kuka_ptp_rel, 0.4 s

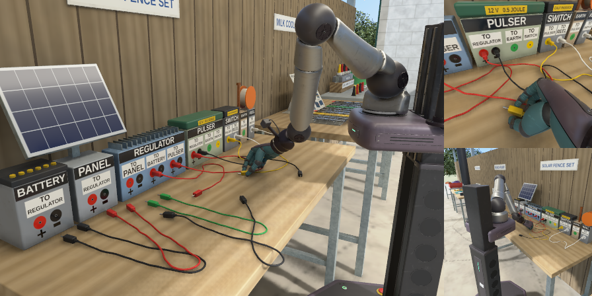R joints -41 65 -28 128 23 -41 87, 487 16 14, 51 28 -82, 48 -88 0, 10, tips 16 29 124, 16 64 125, 7 43 74, -10 40 66, -21 39 60. Torso joints 742. Base. Camera 356 1156 425, 18 -94 -27, -98 -19 0

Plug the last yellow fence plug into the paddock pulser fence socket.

PTP_REL {A1 0.38, A2 0.04, A3 -0.02, A4 -0.08, A5 -0.36, A6 -0.13, A7 0.03}
GRIP(0.0)
SET_thumb({thumb_x -0.2, thumb_y 4.1, thumb_z 0.3})
SET_index({index_x 0.1, index_y -6.4, index_z 0.2})
